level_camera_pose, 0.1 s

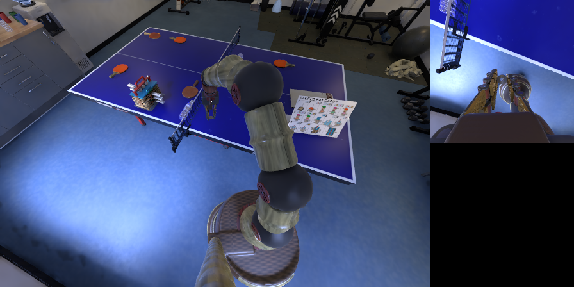R -27 710 603, 0 100 0, 100 0 4, 21. Base. Head -3 60. Camera 1038, 0 87 49, 100 0 0
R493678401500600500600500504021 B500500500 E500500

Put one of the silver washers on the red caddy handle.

R493678401500600500600500504017 B505515496
